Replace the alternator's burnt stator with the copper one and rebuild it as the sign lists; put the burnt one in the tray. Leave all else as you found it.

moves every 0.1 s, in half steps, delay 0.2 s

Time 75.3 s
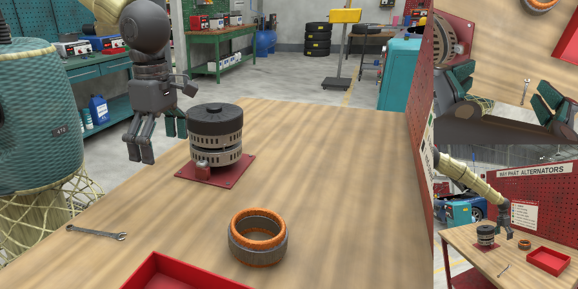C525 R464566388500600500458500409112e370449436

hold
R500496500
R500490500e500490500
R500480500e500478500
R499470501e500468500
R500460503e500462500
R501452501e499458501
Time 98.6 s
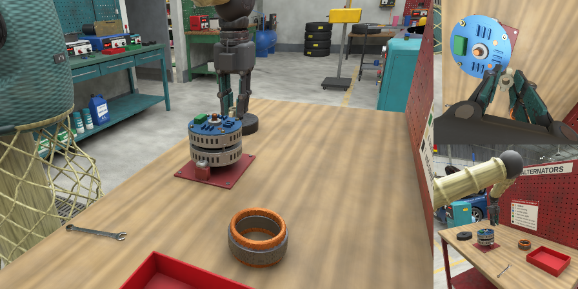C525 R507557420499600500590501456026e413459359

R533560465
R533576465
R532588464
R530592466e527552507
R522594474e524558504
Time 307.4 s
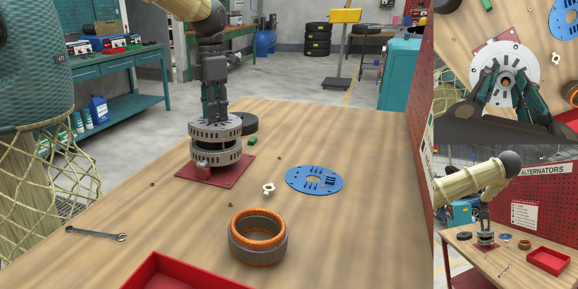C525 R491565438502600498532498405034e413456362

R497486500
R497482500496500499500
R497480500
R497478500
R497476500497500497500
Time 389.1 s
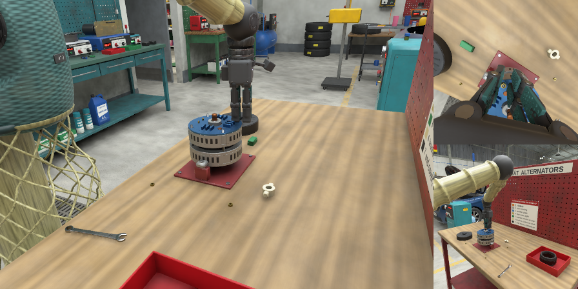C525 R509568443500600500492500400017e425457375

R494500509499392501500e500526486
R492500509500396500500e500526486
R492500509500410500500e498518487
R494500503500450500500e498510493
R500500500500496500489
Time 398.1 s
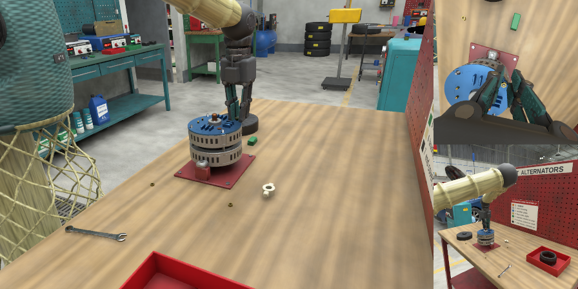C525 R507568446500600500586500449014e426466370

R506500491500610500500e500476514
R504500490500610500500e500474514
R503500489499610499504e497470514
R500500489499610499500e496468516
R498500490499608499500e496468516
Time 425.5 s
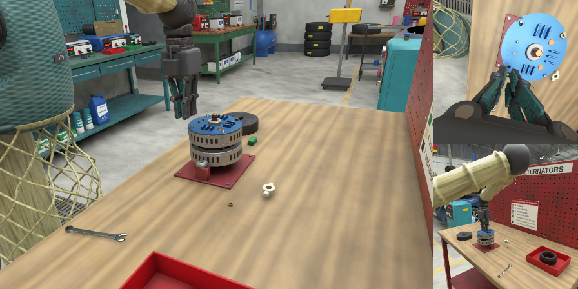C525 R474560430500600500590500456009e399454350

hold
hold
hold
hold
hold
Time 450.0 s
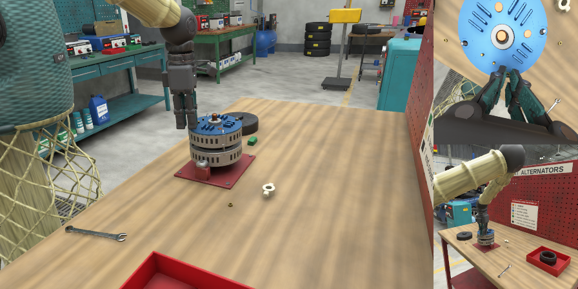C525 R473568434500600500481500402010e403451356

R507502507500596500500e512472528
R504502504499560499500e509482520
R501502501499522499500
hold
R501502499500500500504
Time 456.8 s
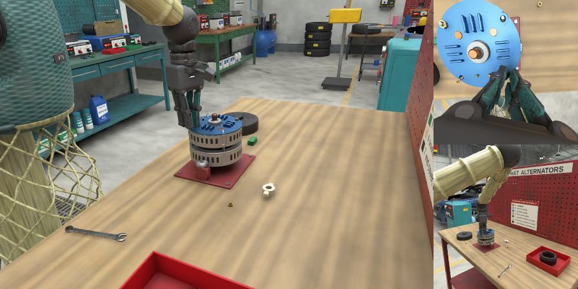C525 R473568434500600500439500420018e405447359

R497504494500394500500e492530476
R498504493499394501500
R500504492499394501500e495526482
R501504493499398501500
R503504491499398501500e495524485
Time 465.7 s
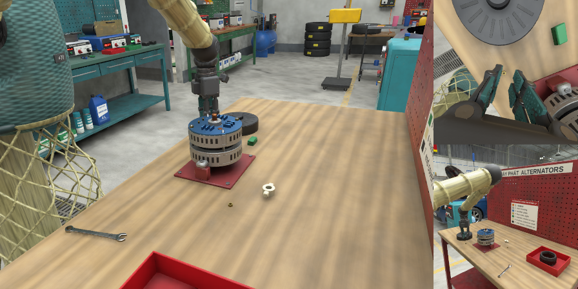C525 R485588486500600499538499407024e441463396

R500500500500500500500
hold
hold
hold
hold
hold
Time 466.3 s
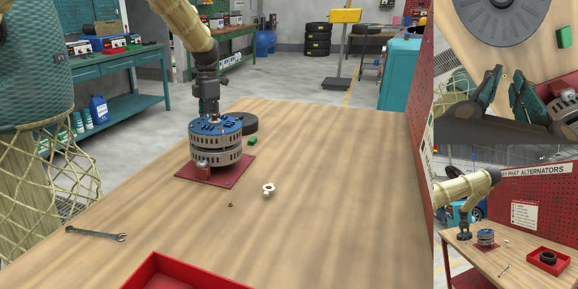C525 R485589487500600500539500408024e442465397

hold
R500520500500500500494
R500538500500502500500
R500548500
R503544500e511526508
R500534500e509524503
R497524500e506516503
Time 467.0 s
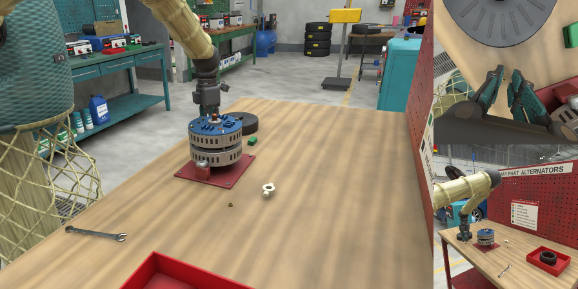C525 R485597487500600500539500408018e445470399

R500510500e503506503
Re501504501
hold
hold
R500506500499500499488
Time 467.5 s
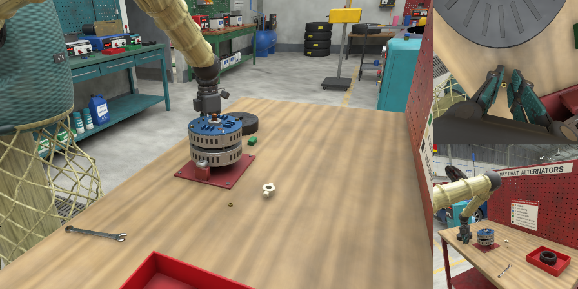C525 R485601487500600500539500408018e445472399

hold
hold
R500506500500500500500
hold
hold
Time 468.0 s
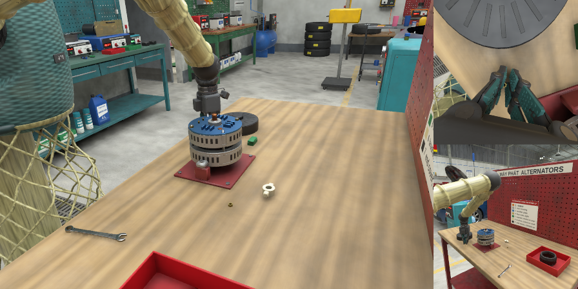C525 R485601487500600500539500408009e445472399

R500486497500500500504
R500460497500496500500
R500428492500482500500e477464475
R497410483500464500500e468462461
R497410472500440500500e464468448
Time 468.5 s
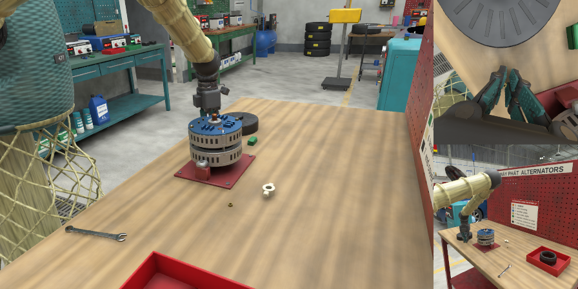C525 R485593486500600500544500410009e443467397

R496422460499418501500e462478444
R496432455499408501500e461484443
R495436456499406501500e461494440
R495442456499406501500e464498445
R498450456499406501500e465502450
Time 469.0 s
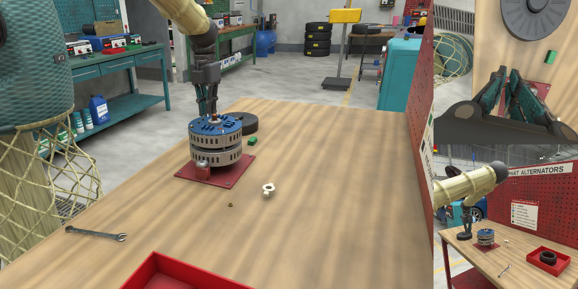C525 R484574477501600500589500454009e434461385

R498460456499408501500e468506452
R496466458499408501500e468508452
R495474456500406500500e468512455
R495480456500406500500e471516458
R496486458499408501500e474518461
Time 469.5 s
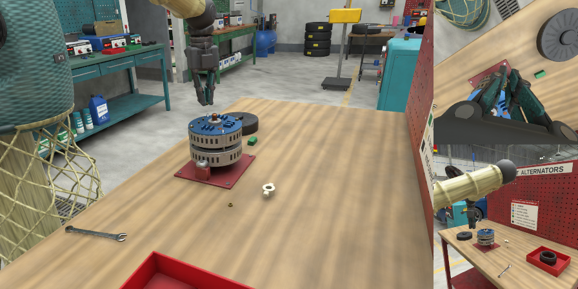C525 R483561464500600500588499547009e423463368

R498490462499416501500e477516466
R499502472500440500500e483512478
R498508484500464500500e491512486
R500508494500484500500
hold
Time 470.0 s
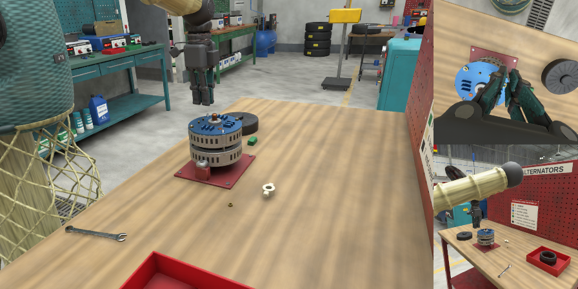C525 R483560455500600501543499590009e417467360

hold
hold
hold
R499500501
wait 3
R500514500497500500500
R499530501
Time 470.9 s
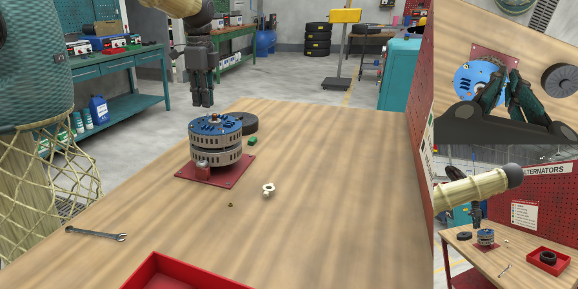C525 R483561455500600501541499591009e417467360

R499530501
R500520500
R500514500
R499512501
hold
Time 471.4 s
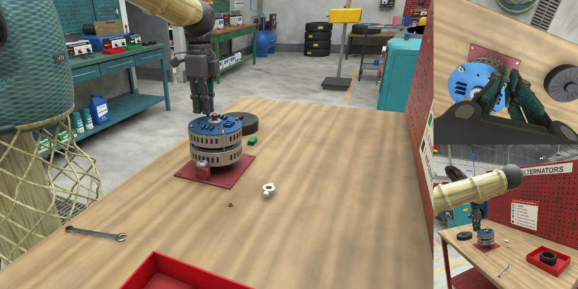C525 R483566455500600499541501591009e419469361

hold
hold
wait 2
R501504504500540500500e504502504
R503502506500582500500
R507502507501600501500e507488513
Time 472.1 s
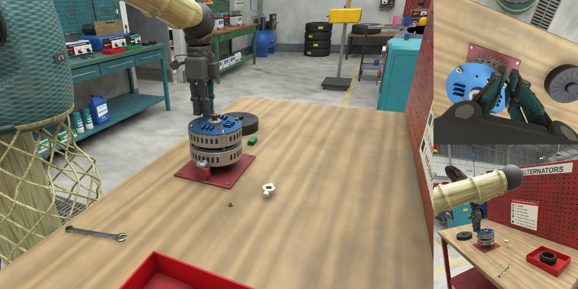C525 R483567455501600499551500586009e420469362

R509502506500604500500e507488513
R510502504500606500500e507486515
R511502503500606500500e506484514
R511502500500606500500e504484513
R511502497499608499500e503482511
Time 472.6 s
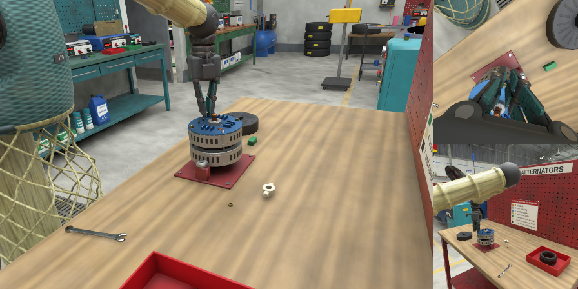C525 R485567456499600500598501518009e421466365

R510502496499606499500e502480513
R510502493499606499500e500478511
R507502493499590499500e499480510
R504502496499552499500
hold
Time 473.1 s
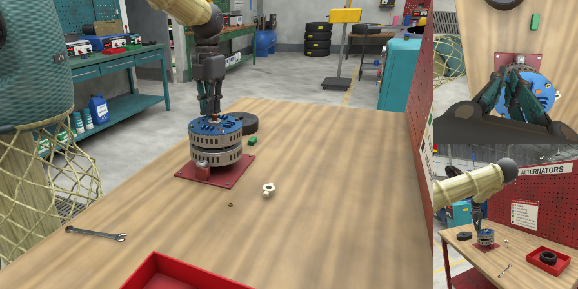C525 R488567455499600500565501424009e422460368

hold
R497504503500458500510
R493504507500416500508e501520490
R490502507500398500500e500526486
R490500504500394500500e498524484
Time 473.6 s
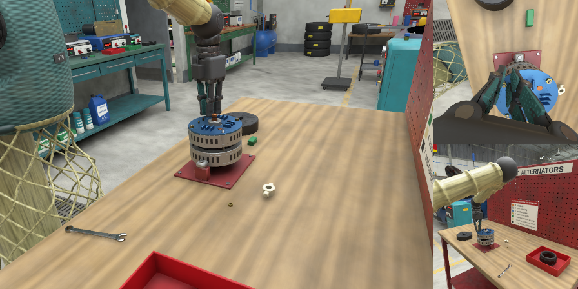C525 R487568456499600500580501440018e422461368

R487498502500392500500e497518486
R487500502500394500500e496516487
R489500500500396500500e496518487
R489500497500396500500e494518486
R490500493500396500500e493516485
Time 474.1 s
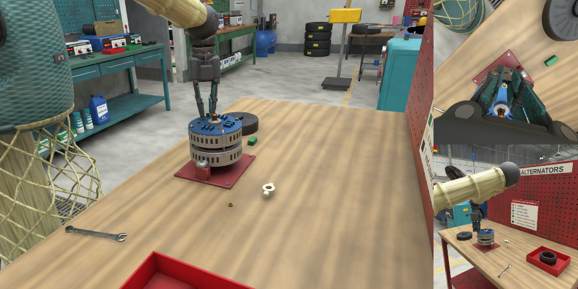C525 R484568456500600500597500525017e421465365

R490500493499398501500e493518485
R494500494499412501500e494514489
R499500496500450500500
R500498500500496500489
R503498506500548500500
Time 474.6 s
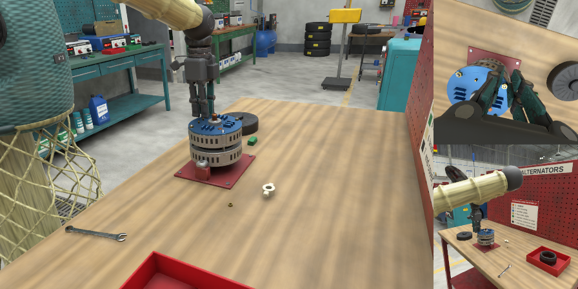C525 R482568454500600499543501590017e420470361

R507500510500584500500e509486514
R507498507500602500500e507488513
R509498506500604500500e507488513
R510498504499604499500e506482514
R510498501499606499500e504482513
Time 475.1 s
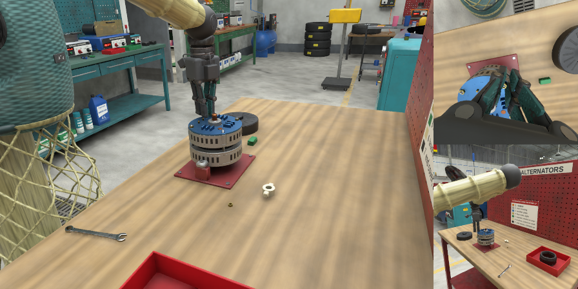C525 R484568456499600500586501550009e421468363

R511498500500606497500e502484510
R511498497499608499500e502478513
R510498496500606500500e500478511
R508498491500604500500e499478510
R507498493499582499500e497480509
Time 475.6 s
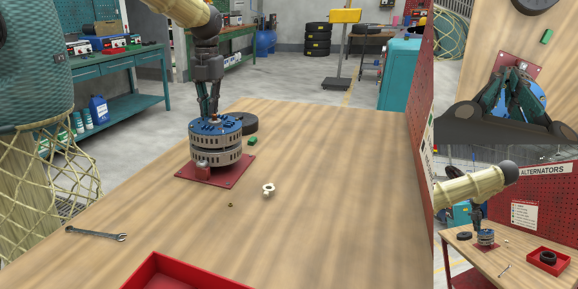C525 R487568456499600501584501446009e422463367

R501498496499542499500
R499498499499492499508
R494498503500442500500e501510496
R492498506499408501500e503518491
R489500506500396500500e501520490
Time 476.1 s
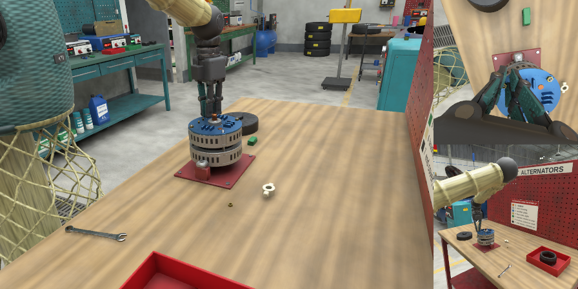C525 R488568455499600501573501432018e422461368

R489502506500394500500e498522487
R487500504500394500500e497518489
R489500500500394500500e497518489
R489500497500396500500e494518486
R489500495500396500500e493518485
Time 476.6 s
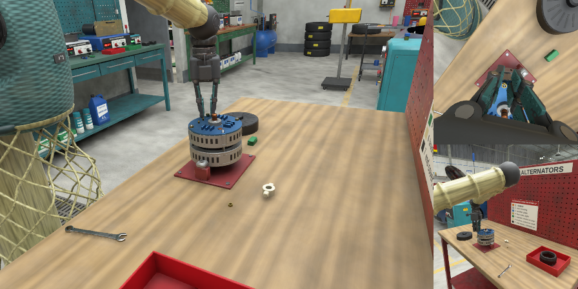C525 R485568456499600500597501523017e421466365

R490500493500396500500e493516485
R493498493500400500500e493516485
R494500494500426500500e494514489
R499500499500466500489
R501500504500518500500
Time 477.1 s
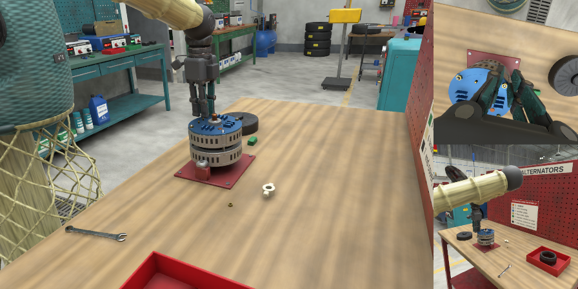C525 R482568454500600500544500590017e419470361

R504500507500566500500e507488513
R506500508500594500500e507486513
R507498507500602500500e507486515
R510498504500604500500e507486515
R511498503499604499500e506482514
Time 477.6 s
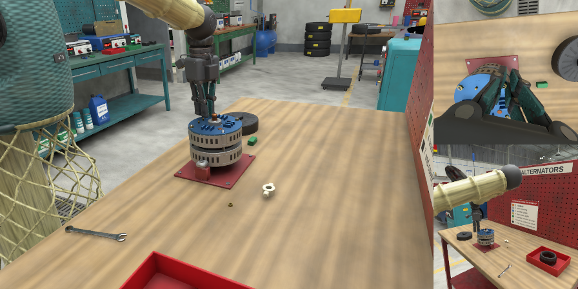C525 R484568456499600500586500552009e421468363

R510498501499606499500e506478517
R510498498500606500500e503480514
R510498496500608500500e502480513
R508498494499606499500e500480511
R507498493499600499500e500480511
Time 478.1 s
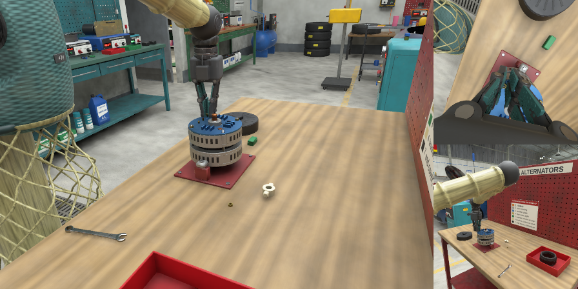C525 R487568456499600501594501466009e422464366

R504498493500566500500
R500498497500526500500
hold
hold
R494498503497456500508
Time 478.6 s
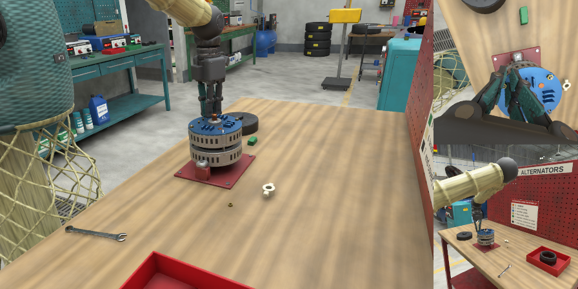C525 R488568455500600501558501419009e422460368

R492498506497414500500e503516494
R489498506499396501500e501526487
R487500504501392501500e498524487
R489500503500392500500e497518489
R489500503500394500500e497518489
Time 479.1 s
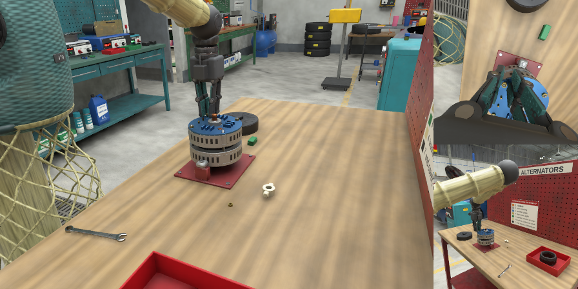C525 R486568456499600500597501476017e422464366

R489500500500396500500e496518487
R490500496500398500500e494518486
R490500493499398501500e494516486
R490500493499398501500e494516486
R494500494500410500500e494512489
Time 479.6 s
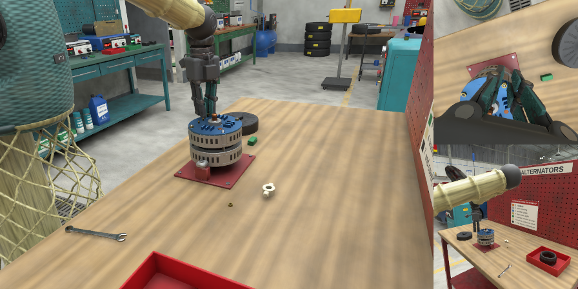C525 R483568455500600499574501567017e420469362

R497500497500450500500e496506493
R500500500500496500489
R503500506500548500500
R506498508500586500500e506488511
R507498507500602500500e506488511
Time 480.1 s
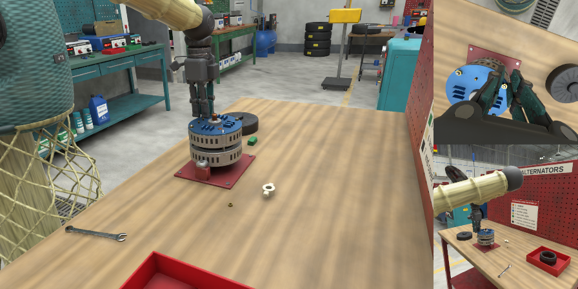C525 R483568455500600500554500584010e420469362

R509498506500604500500e507486513
R510498504500606500500e507482515
R510498501500604500500e504484513
R510498498499606499500e503482514
R510498496499608499500e503478514
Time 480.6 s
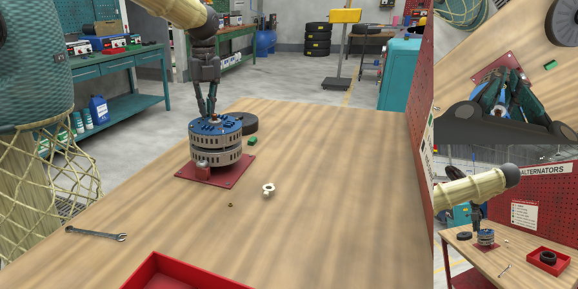C525 R485568457499600500600501504009e422466365

R510498496500608500500e502478513
R508498491500604500500e500478511
R504498493500582500500e499482510
R501498496499544501500e499490504
R497498500499494501510
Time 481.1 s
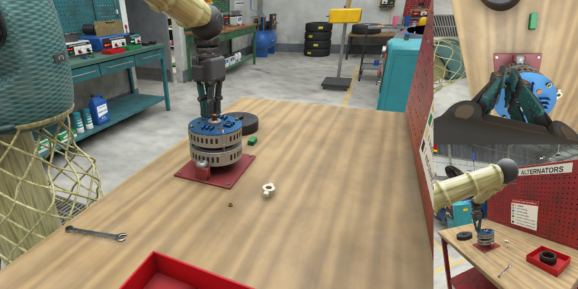C525 R488568455500600501563501422009e422461368

R494498503500442500508e500512494
R490498504500408500500
R487498504499394501500e500520489
R486498503499390501500e500524486
R487500502499390501500e498520487
